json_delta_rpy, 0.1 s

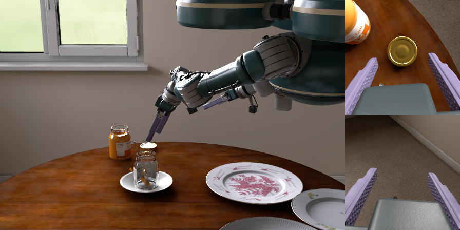R 494 -157 105, 85 8 -51, 9 -100 0, 80. L 496 153 59, 39 18 -90, 42 -91 0, 80. Camera -558 1130 560, 67 -68 -29, -71 -70 0

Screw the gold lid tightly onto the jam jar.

{"left": {"position": {"x": 3.7, "y": 1.9, "z": -9.7}}}
